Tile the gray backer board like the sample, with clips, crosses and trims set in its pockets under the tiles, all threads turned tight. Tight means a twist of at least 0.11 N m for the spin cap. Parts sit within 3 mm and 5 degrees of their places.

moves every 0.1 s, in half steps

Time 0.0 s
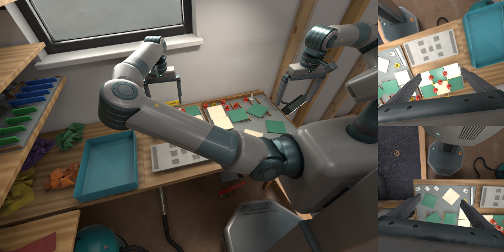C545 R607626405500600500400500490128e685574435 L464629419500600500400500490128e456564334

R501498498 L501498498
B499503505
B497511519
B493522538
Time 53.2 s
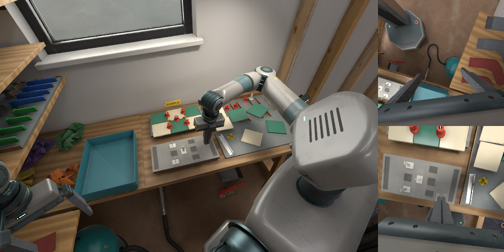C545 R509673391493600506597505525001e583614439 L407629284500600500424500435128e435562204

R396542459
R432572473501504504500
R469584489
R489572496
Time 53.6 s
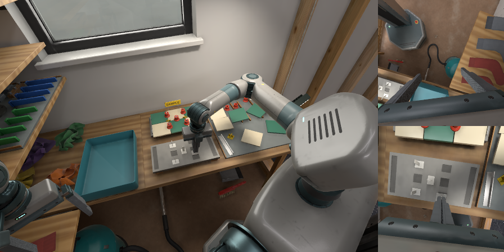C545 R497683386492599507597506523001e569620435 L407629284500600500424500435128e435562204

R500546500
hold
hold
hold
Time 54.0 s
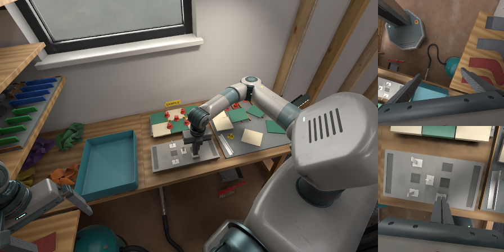C545 R497687386491599507597507523001e569624435 L407629284500600500424500435128e435562203

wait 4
R504498499
R504498501
hold
hold
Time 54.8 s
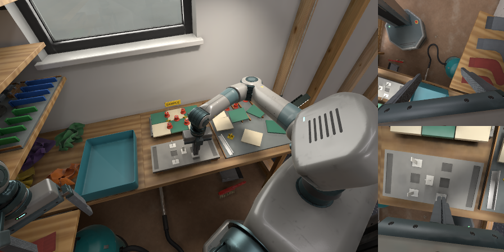C545 R497687387491599507597507523001e569624435 L407629284500600500424500435128e435562203

hold
R504510499
R505520497
R505522497
R504516499
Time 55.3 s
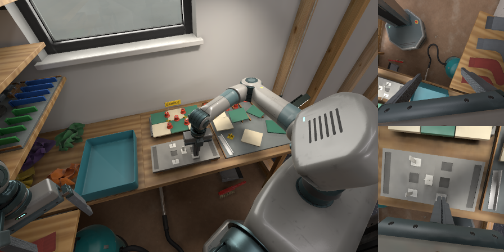C545 R497690386491599507597507523001e569626435 L407629284500600500424500435128e435562203

R506506499
R508502498
R509498496
R509498496
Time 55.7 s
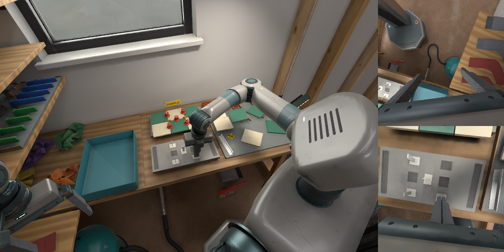C545 R498691386491599507597507523001e570626435 L407629284500600500424500435128e435562203

R505500497497500495500
R502502500491500490500
R502502500488500484500
R502502500486500485500
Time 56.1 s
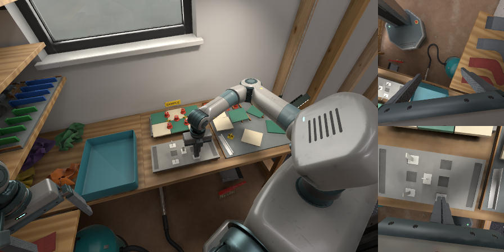C545 R498691386495600504597504522001e569627435 L407629284500600500424500435128e435562203

R502504500
R500504500
hold
hold
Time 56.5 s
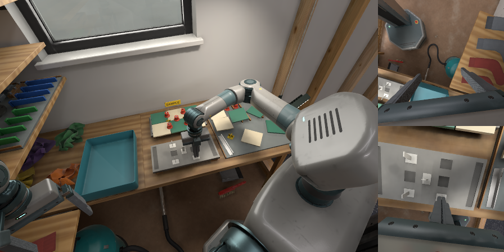C545 R498692386500600500597500522001e568627434 L408629284500600500424500435128e435562203

R502500500
hold
hold
R502500500500500500514
hold
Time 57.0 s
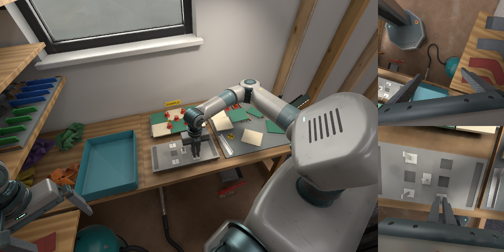C545 R498692386500600500597500522015e568627434 L408629284500600500424500435128e435562203

hold
hold
R502484500e498486500
R504458499e499468502
R507424504
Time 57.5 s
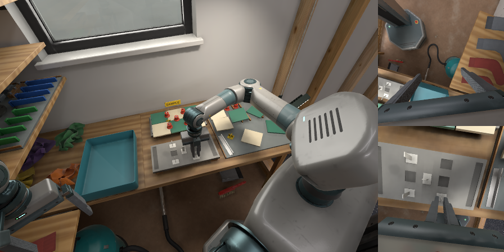C545 R498690386500600500597500522015e568625434 L407629284500600500424500435128e435562203

R513396513500496500500
R531396536500490500500
R554422563500480500500
R576456589500472500500
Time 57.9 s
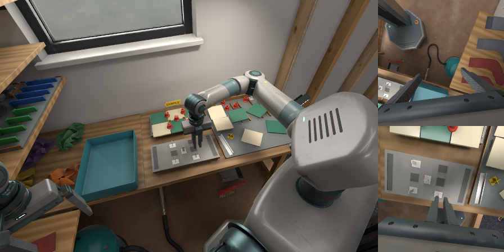C545 R501675391500600500596500527015e573616436 L407629284500600500424500435128e435562203

R588482605500468500500
R592496610500466500500
R594502610500466500500
R594504610502466500500
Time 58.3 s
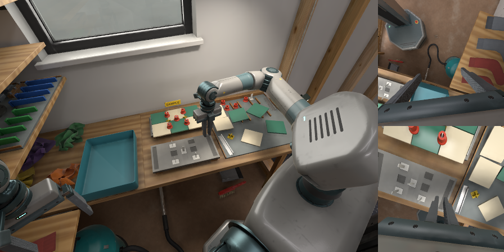C545 R515673408499600500590501544015e593616440 L408629284500600500424500435128e435562203

R594504611502466500500
R594506611502466500500e618498497
R594506611500466500500e609500491
R594504611500464500500e606498487
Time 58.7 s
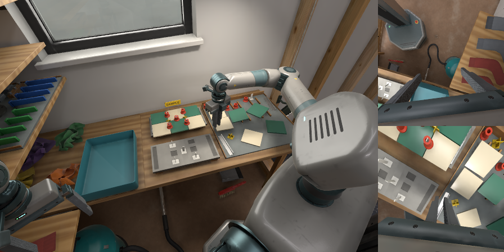C545 R530674426499600500580501560015e613617440 L408629284500600500424500435128e435562203

R594504611500464500500
R594504611502464500500
R592504610502466500500
R592504610502466500500
